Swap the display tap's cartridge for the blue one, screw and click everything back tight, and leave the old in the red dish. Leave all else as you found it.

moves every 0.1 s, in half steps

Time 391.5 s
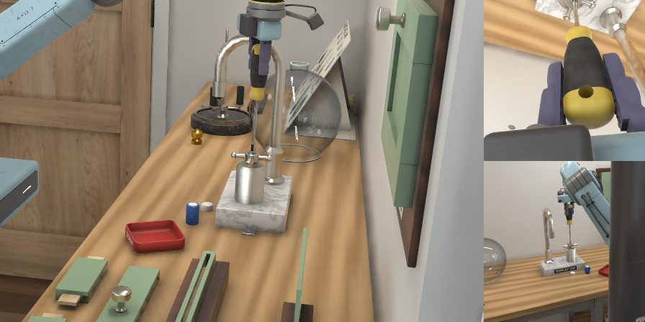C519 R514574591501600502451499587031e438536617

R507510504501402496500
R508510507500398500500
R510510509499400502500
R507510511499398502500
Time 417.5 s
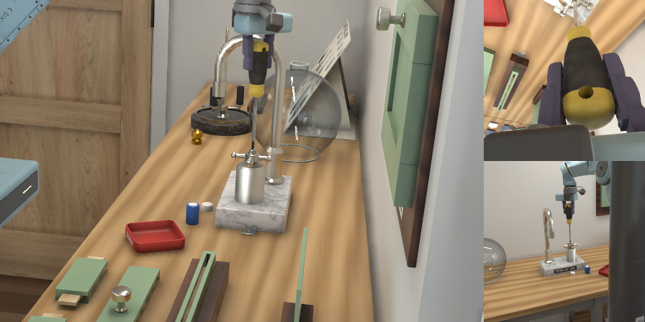C519 R509572593502600498584499554031e426525595

R497490511500580500500
R500498515500598500500
R500500515498602499500
R502500515500602500500
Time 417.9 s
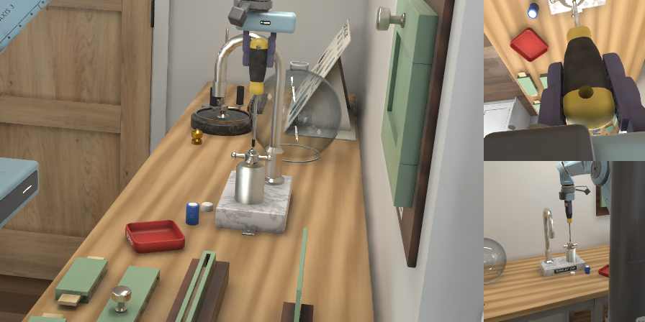C519 R508571596501600497599499484031e426524600

R506500514500604500500
R509500511499608502500
R512500510499610502500
R514500508500614500500
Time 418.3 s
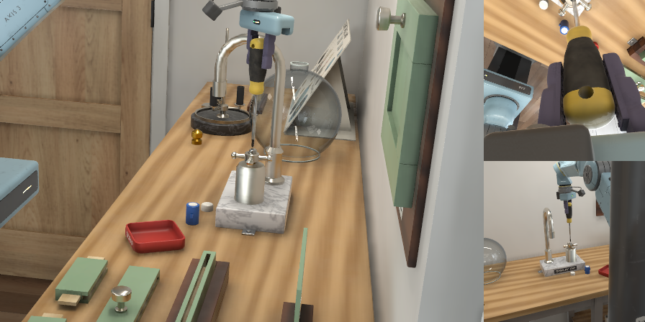C519 R511571599498600498555499416031e430527604

R515500505500614500500
R516500503500612500500
R517500499499612502500
R516500494499612502500
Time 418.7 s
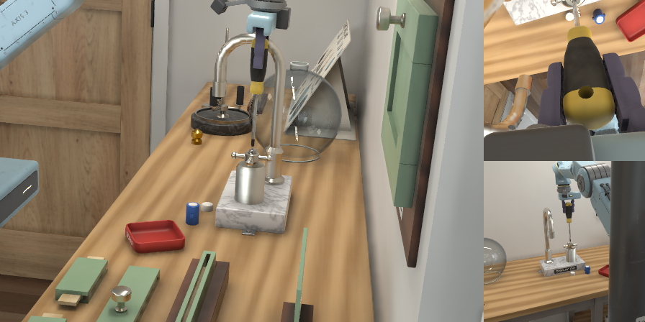C519 R514571599497600500482499402031e434532608

R514500489500612500500
R512500489500610500500
R508500488499608502500
R507500485499608502500
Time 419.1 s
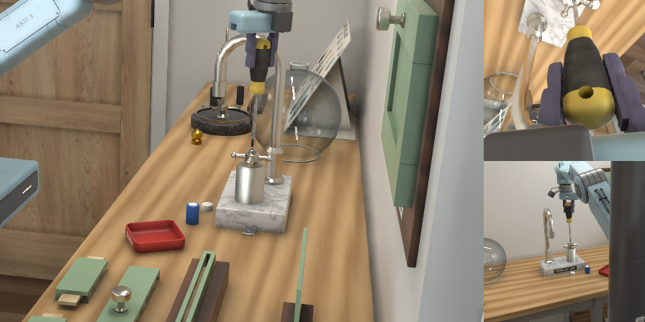C519 R516571597498600502410499457031e438536608

R503500484500608500500
R500500485500606500500
R496500486500604500500
R494500486499602502500
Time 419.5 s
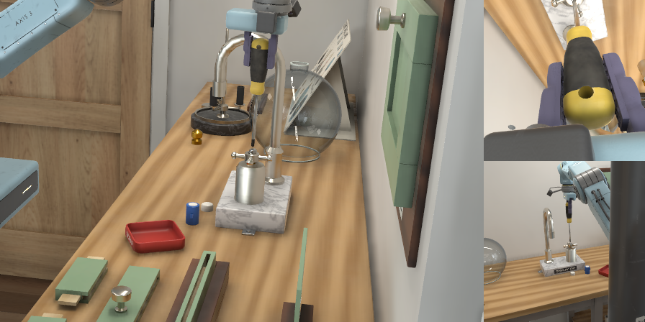C519 R516571593500600503406499535031e438536610

R491500487499602502500
R490504491500596500500
R491510495500562500500
R499518498500518500500e499500516
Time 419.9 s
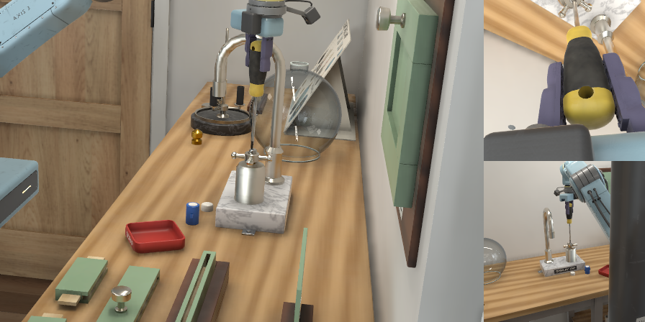C519 R514573592502600502440499580031e436534614

R506516502500462500500e504506501
R510508509500416500500
R511508512500396500500
R509508513500392500500
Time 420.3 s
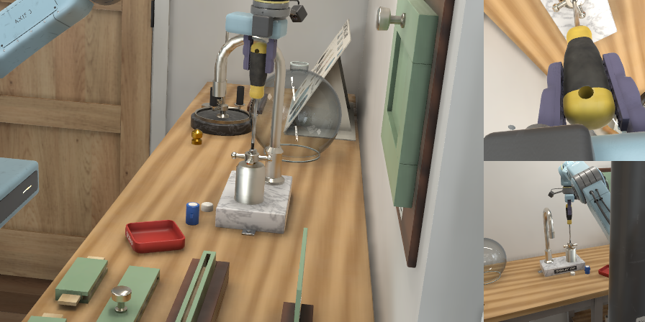C519 R516573594500600503405500531031e437536612

R506508516500390500500
R502508515500392500500
R500508515500390500500
R496508513500390500500
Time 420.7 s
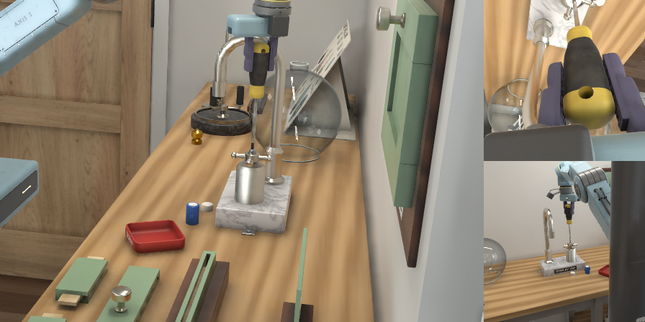C519 R516573597499600502412500452031e438536609

R494510513500390500500
R490510512500388500500
R489510509499386502500
R486510504499386502500
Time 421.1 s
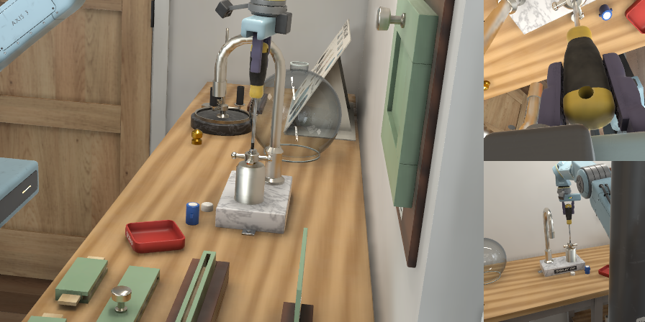C519 R514573599497600500477499403031e435533608

R485510502500384500500
R484510497500384500500
R485510495500384500500
R488510492500386500500
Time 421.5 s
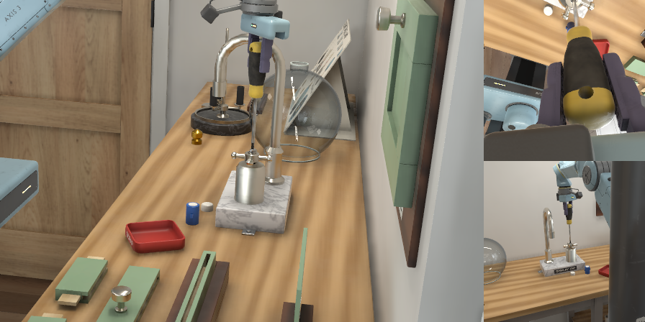C519 R510573599499600498549499413031e430527605

R489510488499386502500
R491510487499388502500
R494510486500392500500
R496510484500392500500
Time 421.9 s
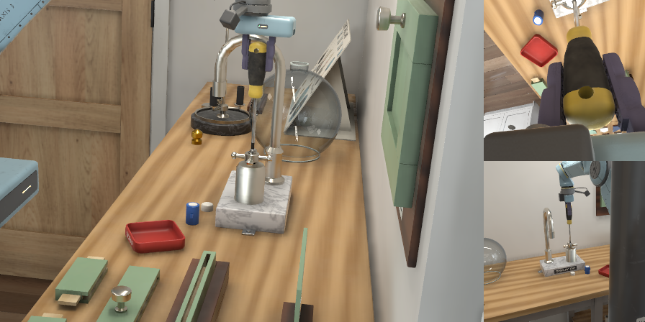C519 R508573596501600497599499488031e426525600

R501510484500394500500
R503510484500396500500
R507510485500402500500
R505510491499438502500
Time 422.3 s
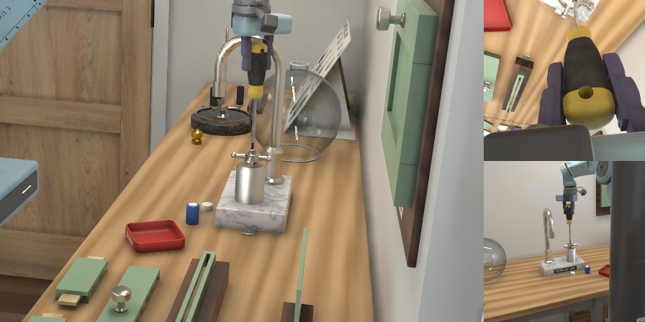C519 R508573593503600498583499556031e425524595

R503510497499478502500
hold
hold
R498488501500506500500
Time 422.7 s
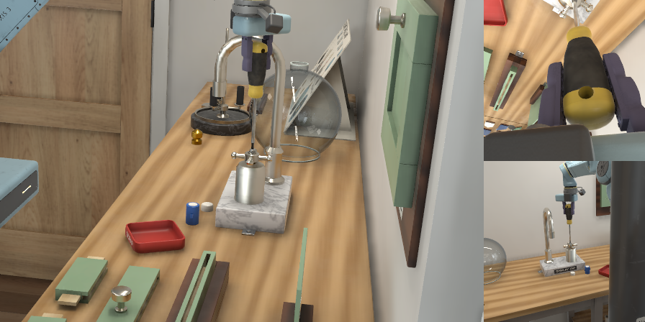C519 R508573593503600498581499559031e425525595

R493470504498518499500
R478480510497540497500e476474537
R464508516493562496500e461462547
R459522519492574493500e454460549
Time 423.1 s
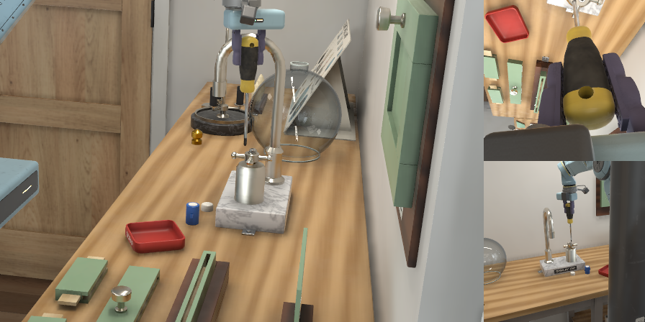C519 R503572596504600493596498527031e420520601

R457526516492578491500e455464551
R459526519493578489500e458470548
R458526521493578488500e460476549
R461526518496578486500e464480543
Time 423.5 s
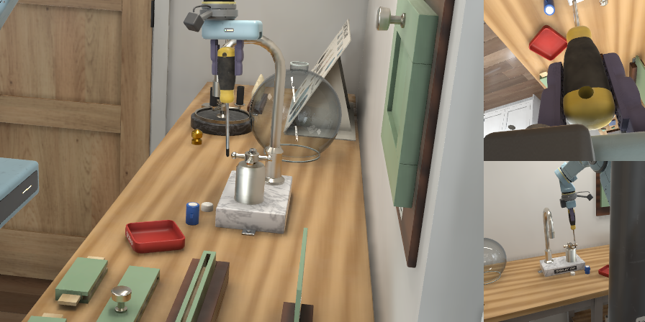C519 R494578600506599486594489468031e411513612

R463526518496576486500
R465526519494578484500
R468526517495576482500
R470526518496576480500
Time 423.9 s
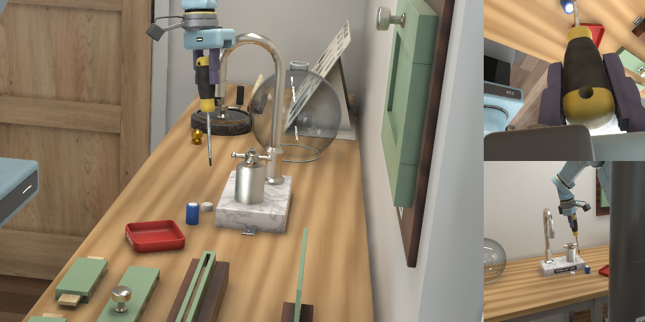C519 R486584604509597478559477423031e404510618

R472526517498576480500
R476526518498576479500
R478526516497576476500
R480526517497576476500
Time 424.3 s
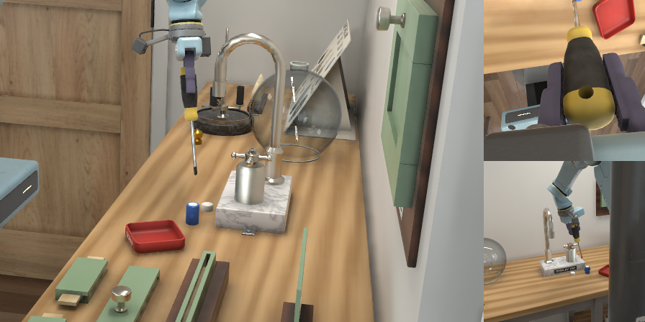C519 R481589607511595471503470405031e400508624

R485526516499574475500
R487526515498576472500e496506541
R487526515499576470500e496510547
R488530517500576466500
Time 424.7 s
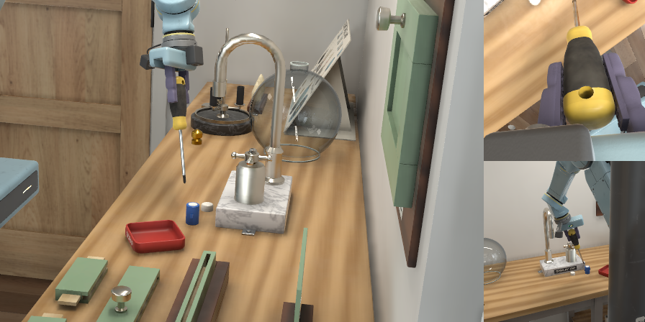C519 R478595611513592463445476420031e399510632

R489532516500576466500
R489536516502574467500
R489546516502570465500
R490552512500554473500
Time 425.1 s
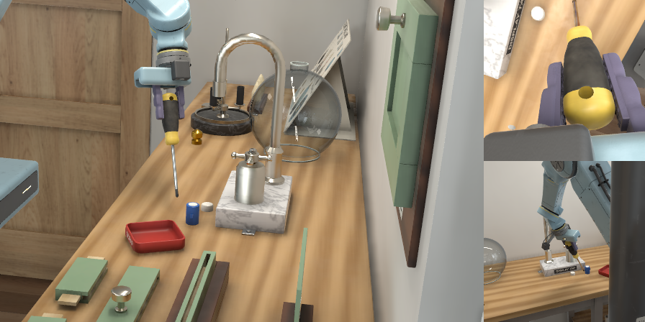C519 R475604614515589457408496460031e399514644

R496554507500526487500
R499548504501508496500
R496532505501502498500
R492524520
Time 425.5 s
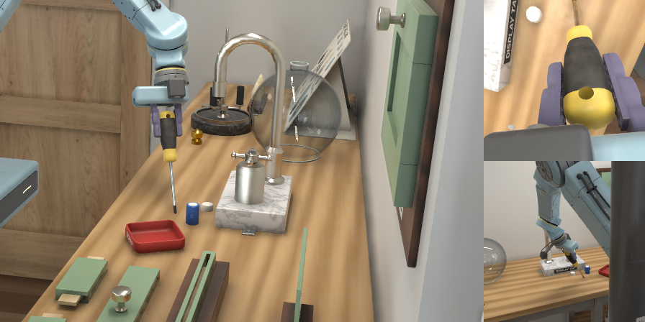C519 R475612615516588455406500467031e403518650

R487532536
R488544547505504504500
R490556553506508502500
R495564553504510501500
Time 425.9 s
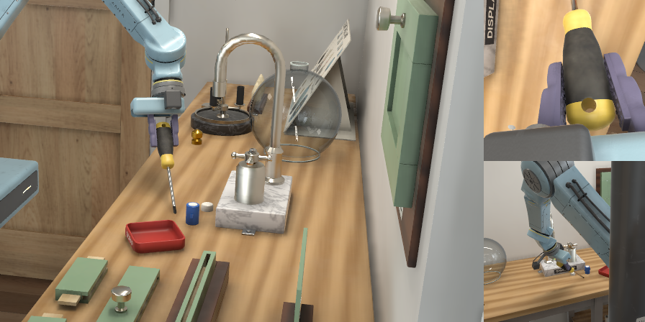C519 R473622626514587453404500471032e403523658

R502570549504512501500
R509570540504514501500
R511570533504514501500
R510564524504512501500
